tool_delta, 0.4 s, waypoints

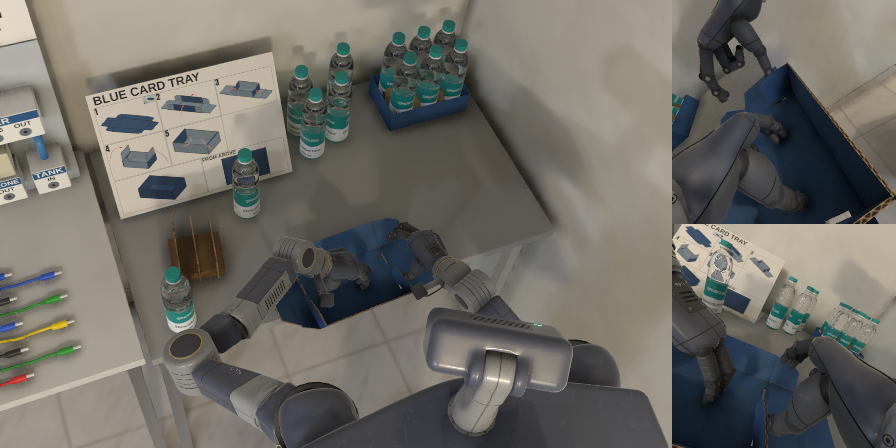R 245 1560 936, -38 88 30, -29 -42 86, 73, tips 14 2 125, 24 90 126, 6 90 125, -10 40 66, -21 39 59. L 123 1619 879, 1 100 1, -91 1 -42, 81, tips 15 2 125, 23 -95 125, 7 -93 125, -10 -40 66, -21 -40 60. Base. Camera 1635, 6 84 54, 100 -7 0

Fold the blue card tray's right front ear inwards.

R539470519508500500499t502501500i500501499m500500500r500500499l500500499 L500503513499501499502t499499500i501500501m499493501r500500500l500500500 B500500500
